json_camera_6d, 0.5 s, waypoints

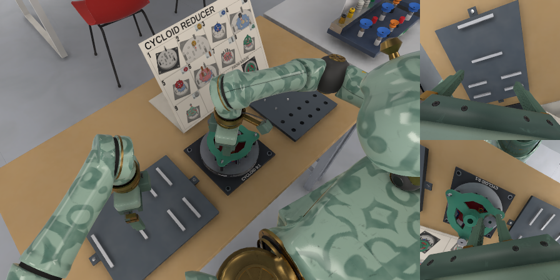R 47 17 754, 2 55 83, -20 82 -54, 25. L -170 145 674, 1 55 83, -20 -82 54, 110. Base. Camera 754, -2 -56 -83
{"right": {"position": [0.047, 0.017, 0.754], "rotation": [0.980, 0.151, -0.129, -0.198, 0.820, -0.537], "gripper": 0.025}, "left": {"position": [-0.170, 0.145, 0.674], "rotation": [-0.980, 0.173, -0.099, -0.199, -0.816, 0.543], "gripper": 0.110}, "base": [0.000, 0.000, 0.000]}

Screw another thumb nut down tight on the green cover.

{"right": {"position": [0.032, 0.040, 0.746], "rotation": [1.000, -0.026, -0.006, 0.018, 0.834, -0.552], "gripper": 0.021}, "left": {"position": [-0.170, 0.145, 0.674], "rotation": [-0.980, 0.173, -0.099, -0.199, -0.816, 0.543], "gripper": 0.110}, "base": [0.000, 0.000, -0.001]}
